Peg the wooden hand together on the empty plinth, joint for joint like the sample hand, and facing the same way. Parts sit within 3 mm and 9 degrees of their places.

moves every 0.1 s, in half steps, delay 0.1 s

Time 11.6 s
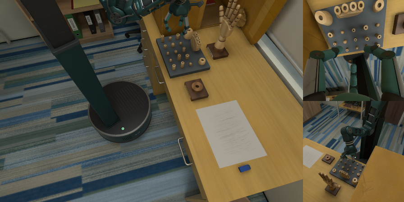C560 R526644436500600500456500410062t500461652i534520652m466520652e459613427

hold
hold
hold
R508502512
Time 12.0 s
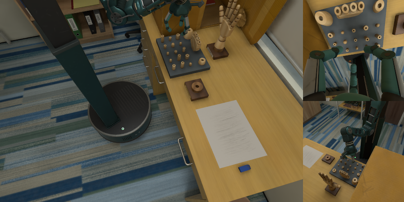C560 R527644436500600500456500410062t500461652i534520652m466520652e459613427

R520506529
R535510548
R545516563
R550524573
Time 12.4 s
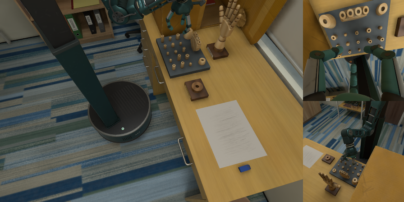C560 R530645441500600500456500410062t500461652i534520652m466520652e462613428

R551530577501498499500
R551540577
R551548571
R542558560
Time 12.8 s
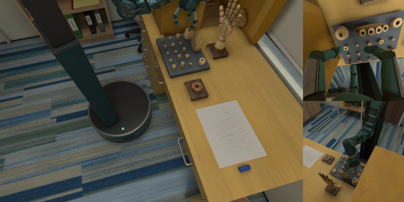C560 R541651457500600500456500410062t500461652i534520652m466520652e470610433

R533562547
R518556528
R510540512
R503522503
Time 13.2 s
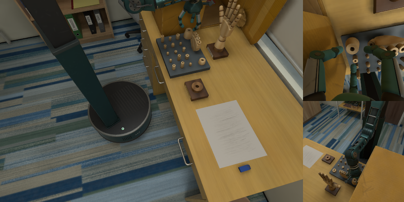C560 R548663467499600500457499410062t500461652i534520652m466520652e476606438

R500508500
R499502499500498500500
hold
R500500500500500500500
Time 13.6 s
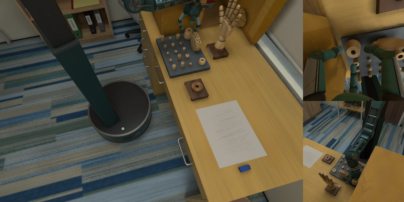C560 R548666467500600500457500410062t500461652i534520652m466520652e476606438

R500502500t500502500i498499500m502499500
R501520501t500505500i496498500m504497500
R503538503
R503542503t500505500i496498500m504497500
